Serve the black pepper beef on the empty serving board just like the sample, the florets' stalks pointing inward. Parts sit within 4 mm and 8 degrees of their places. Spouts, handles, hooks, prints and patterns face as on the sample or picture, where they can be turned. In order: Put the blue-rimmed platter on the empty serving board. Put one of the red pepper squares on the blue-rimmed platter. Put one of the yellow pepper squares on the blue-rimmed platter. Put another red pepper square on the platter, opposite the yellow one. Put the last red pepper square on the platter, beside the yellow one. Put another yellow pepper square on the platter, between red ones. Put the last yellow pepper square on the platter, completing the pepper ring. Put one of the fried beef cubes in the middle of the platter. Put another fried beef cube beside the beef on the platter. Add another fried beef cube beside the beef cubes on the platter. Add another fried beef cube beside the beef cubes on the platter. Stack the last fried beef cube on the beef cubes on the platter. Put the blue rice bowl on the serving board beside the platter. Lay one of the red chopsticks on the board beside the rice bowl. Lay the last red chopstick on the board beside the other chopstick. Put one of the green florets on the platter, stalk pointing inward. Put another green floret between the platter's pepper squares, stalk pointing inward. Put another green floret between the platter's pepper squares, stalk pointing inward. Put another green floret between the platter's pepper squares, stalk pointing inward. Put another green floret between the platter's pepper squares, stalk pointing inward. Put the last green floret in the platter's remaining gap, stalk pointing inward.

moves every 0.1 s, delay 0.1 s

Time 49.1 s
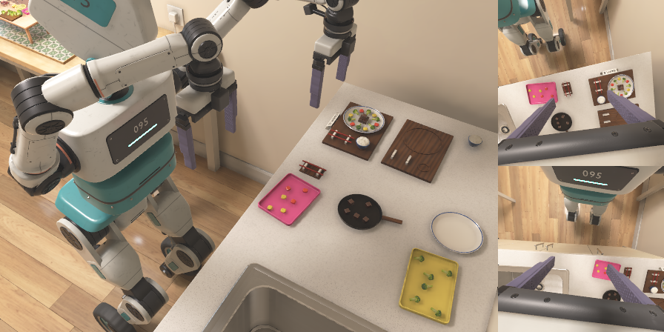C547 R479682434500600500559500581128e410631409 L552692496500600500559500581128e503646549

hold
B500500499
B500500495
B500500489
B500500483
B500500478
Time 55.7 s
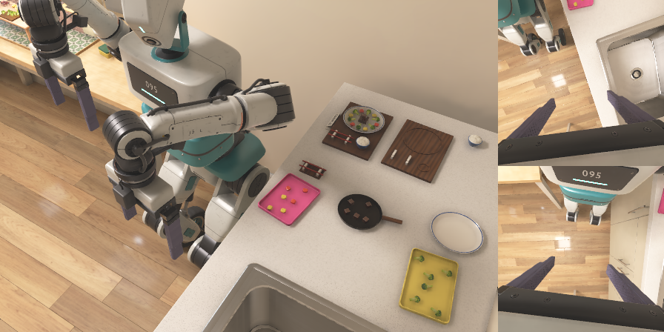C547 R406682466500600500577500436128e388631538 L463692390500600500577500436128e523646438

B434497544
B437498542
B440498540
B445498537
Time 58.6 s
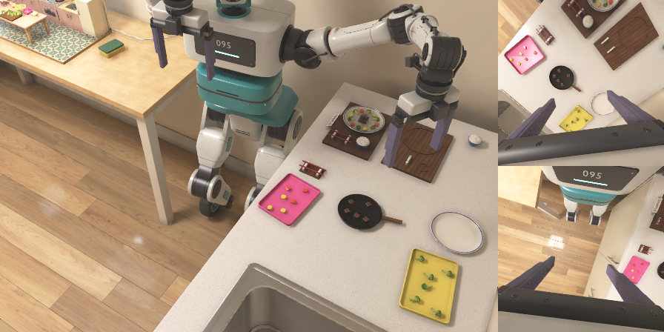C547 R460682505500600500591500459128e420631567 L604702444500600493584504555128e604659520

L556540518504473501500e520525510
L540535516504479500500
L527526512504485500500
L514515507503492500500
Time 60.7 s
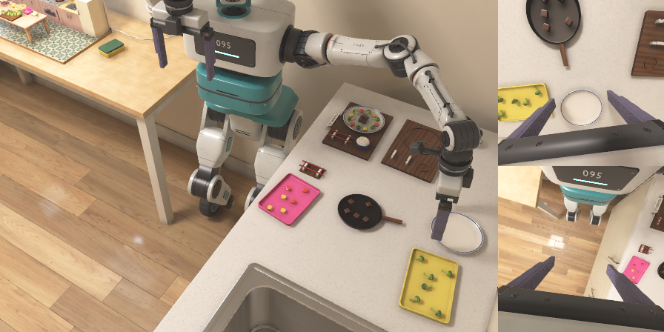C547 R459682505500600500591500459128e420631567 L620739426512599496536499593128e597671502

L506509495
L504504498
L501502499
hold
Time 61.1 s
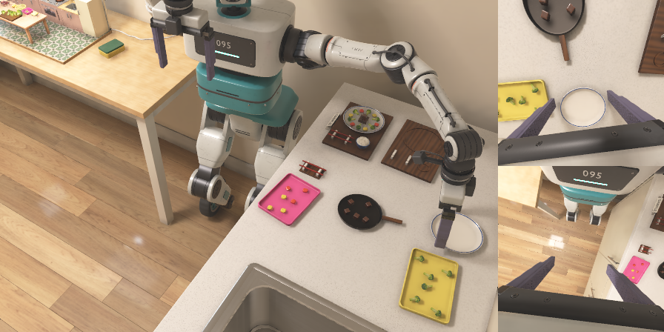C547 R460682505500600500591500459128e420631567 L622742425512599496536500593128e597673501

hold
hold
L501506500
L503511500499500500500
L505511499
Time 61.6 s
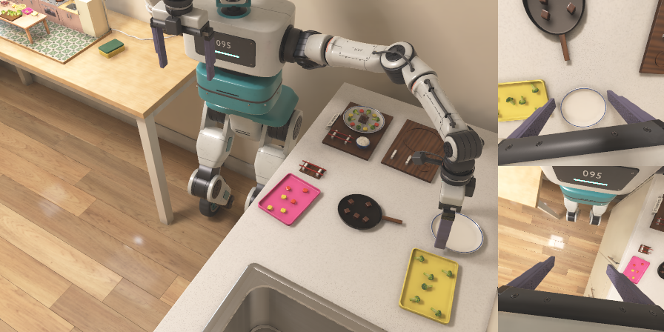C547 R459682505500600500591500459128e420631567 L622744424512599496536500593128e597674501

L507508498
L506505497
L504502498
L502501499
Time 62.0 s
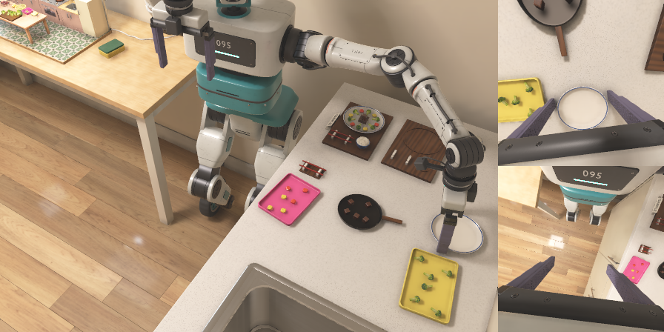C547 R460682505500600500591500459128e420631567 L624747424512599495536500593128e597676499

hold
hold
L500500500500500500460
L500500500500500500460
L500500500500500500460
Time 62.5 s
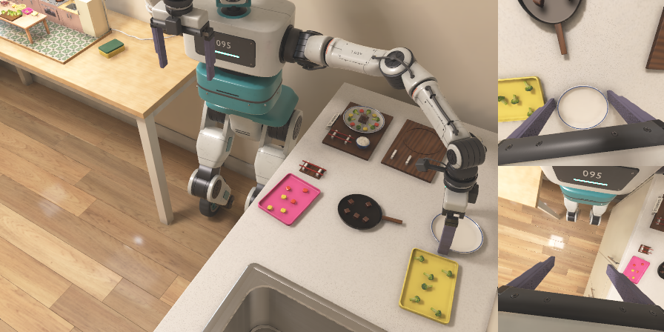C547 R460682505500600500591500459128e420631567 L625747423512599495536500593128e596676499

hold
L500500500500500500490
L500499500500500500490
L500499500500500500490
L500500500
L500500500
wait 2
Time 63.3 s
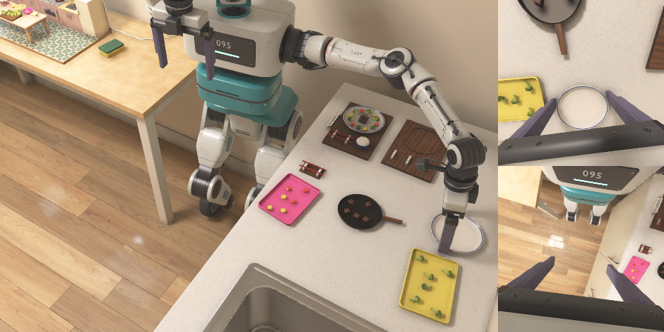C547 R460682505500600500591500459128e420631567 L625747423512599495536500593122e596676499

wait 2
L500495502
L500490506500499500500
L500488518500497500500
L500489529500496500500
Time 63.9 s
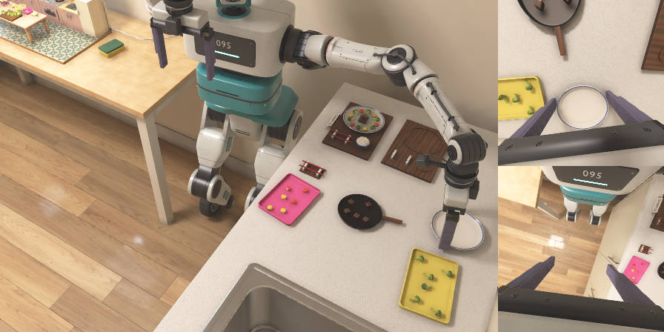C547 R459682505500600500591500459128e420631567 L625744427512599495534500594122e600674504

L500491532500496500500
L500494530501495500500
L499495528501494500500
L499494529501494500500e514500527
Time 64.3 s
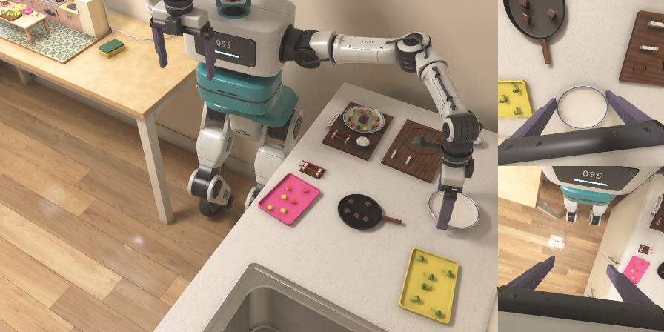C547 R460682505500600500591500459128e420631567 L625741440513599496527501596122e612676518

L499494531500493500500e509485529
L500494534500492500500e506479531
L500494539501491501500
L500495546501489501500
